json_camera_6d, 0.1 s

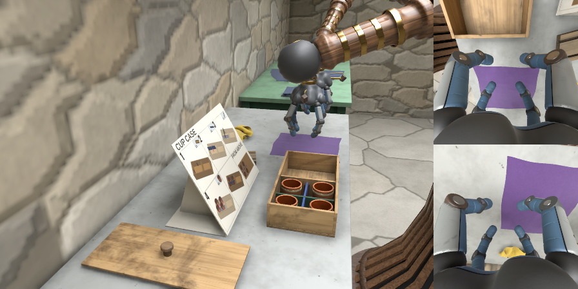R 450 -163 1653, 5 90 43, -85 26 -45, 78, tips 0 -52 178, 45 0 177, 0 45 177, -46 0 177. L 340 -55 1393, 1 95 31, -90 14 -41, 84, tips 0 54 178, 49 0 178, 0 -49 178, -49 0 178. Base. Camera 624, -3 -93 -38
{"right": {"position": [0.450, -0.163, 1.653], "rotation": [0.519, 0.339, -0.785, -0.853, 0.264, -0.450], "gripper": 0.078, "thumb": [0.000, -0.052, 0.178], "index": [0.045, 0.000, 0.177], "middle": [0.000, 0.045, 0.177], "ring": [-0.046, 0.000, 0.177]}, "left": {"position": [0.340, -0.055, 1.393], "rotation": [0.436, 0.273, -0.857, -0.900, 0.141, -0.413], "gripper": 0.084, "thumb": [0.000, 0.054, 0.178], "index": [0.049, 0.000, 0.178], "middle": [0.000, -0.049, 0.178], "ring": [-0.049, 0.000, 0.178]}, "base": [0.000, 0.000, 0.000]}

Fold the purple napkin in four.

{"right": {"position": [0.451, -0.152, 1.687], "rotation": [0.460, 0.366, -0.809, -0.887, 0.244, -0.393], "gripper": 0.088, "thumb": [0.000, -0.053, 0.179], "index": [0.054, 0.000, 0.179], "middle": [0.000, 0.054, 0.179], "ring": [-0.054, 0.000, 0.179]}, "left": {"position": [0.352, -0.045, 1.428], "rotation": [0.440, 0.280, -0.853, -0.898, 0.144, -0.416], "gripper": 0.087, "thumb": [0.000, 0.053, 0.178], "index": [0.054, 0.000, 0.179], "middle": [0.000, -0.054, 0.179], "ring": [-0.054, 0.000, 0.179]}, "base": [0.000, 0.000, 0.000]}
